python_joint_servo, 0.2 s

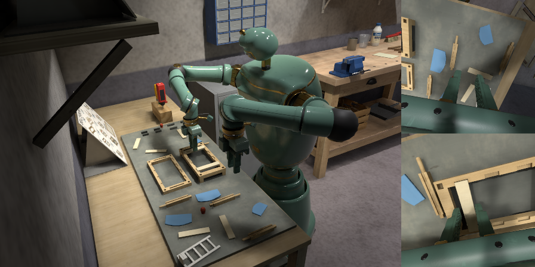R joints 113 27 -103 113 -114 93 -122, 450 -77 65, 0 0 -100, 2 100 0, 27. L joints 141 62 -113 114 -108 113 -170, 461 309 198, 0 0 -100, 1 100 0, 27. Torso joints 214. Base. Camera 852 992 763, -33 -81 -48, -91 41 -7
right.servo_j([1.971, 0.464, -1.806, 1.970, -1.990, 1.627, -2.129])
right.gripper.move(0.027)
left.servo_j([2.456, 1.089, -1.973, 1.981, -1.890, 1.978, -2.958])
left.gripper.move(0.027)
torso.move(0.214)
base.move(0.000, 0.000, 0.000)

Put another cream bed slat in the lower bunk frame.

right.servo_j([1.992, 0.504, -1.807, 1.924, -1.967, 1.642, -2.165])
left.servo_j([2.456, 1.087, -1.973, 1.980, -1.890, 1.978, -2.957])
